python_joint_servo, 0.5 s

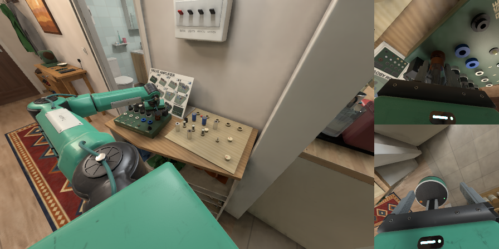R joints 84 39 -62 105 -88 115 -114, 551 -186 250, 0 0 -100, 0 -100 0, 110. L joints 93 109 -99 109 -113 76 69, 365 722 89, 17 34 -93, -90 43 0, 38. Torso joints 607. Base. Head 52 40. Camera 106 68 568, 47 60 -64, 79 -62 0
right.servo_j([1.468, 0.673, -1.077, 1.837, -1.537, 2.005, -1.991])
right.gripper.move(0.110)
left.servo_j([1.622, 1.900, -1.722, 1.907, -1.980, 1.320, 1.197])
left.gripper.move(0.038)
torso.move(0.607)
base.move(0.000, 0.000, 0.000)
head.move(0.906, 0.697)

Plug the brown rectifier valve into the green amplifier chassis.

right.servo_j([1.469, 0.668, -1.080, 1.831, -1.539, 2.006, -1.992])
left.servo_j([1.602, 1.890, -1.756, 1.894, -1.993, 1.270, 1.214])
left.gripper.move(0.029)
